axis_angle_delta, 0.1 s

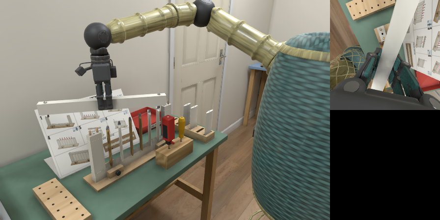R 705 130 327, -1 -1 -100, 70 -71 0, 28. Base. Camera 113 673 623, 48 -78 -39, -85 -53 0

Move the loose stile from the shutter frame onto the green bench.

position: 0.5 3.8 0.1; rotation: 0.00 0.00 -1.00 9.0; gripper: 0.0
base: 0.0 0.0 0.0
